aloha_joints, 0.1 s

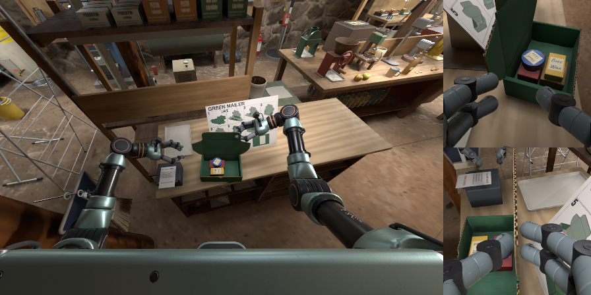R joints 35 5 68 65 -98 9, 597 -76 1094, 0 87 -50, 100 0 2, 4, tips 0 -11 146, 12 11 147, -12 10 147. L joints 9 26 92 80 -78 16, 531 199 1040, 29 -80 -53, -95 -31 -6, 34, tips 0 26 145, 12 -25 147, -12 -25 147. Torso joints 865. Base. Head 0 53. Camera 128 1 1618, 60 0 -80, 0 -100 0
[0.156, 0.447, 1.602, 1.392, -1.365, 0.279, 0.27, 0.000, 0.026, 0.145, 0.012, -0.025, 0.147, -0.012, -0.025, 0.147, 0.615, 0.090, 1.180, 1.137, -1.707, 0.162, 0.03, 0.000, -0.011, 0.146, 0.012, 0.011, 0.147, -0.012, 0.010, 0.147, 0.865, 0.000, 0.000, 0.000, 0.000, 0.926]

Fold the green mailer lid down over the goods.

[0.209, 0.413, 1.529, 1.405, -1.310, 0.340, 0.27, 0.000, 0.026, 0.145, 0.012, -0.025, 0.147, -0.012, -0.025, 0.147, 0.527, 0.098, 1.302, 1.145, -1.641, 0.064, 0.00, 0.000, -0.006, 0.146, 0.012, 0.006, 0.147, -0.012, 0.005, 0.147, 0.865, 0.000, 0.000, 0.000, -0.001, 0.926]
